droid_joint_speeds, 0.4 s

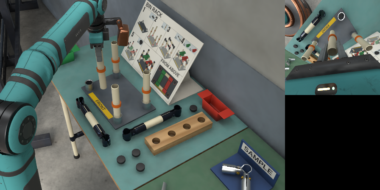R joints -5 3 89 -1 88 70, 682 54 1032, 0 -1 -100, 90 43 -1, 27. Camera -215 -468 1798, 68 26 -69, 35 -94 0

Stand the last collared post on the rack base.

[-0.21, 0.12, -0.11, 0.01, 0.00, 0.37, 0.99]
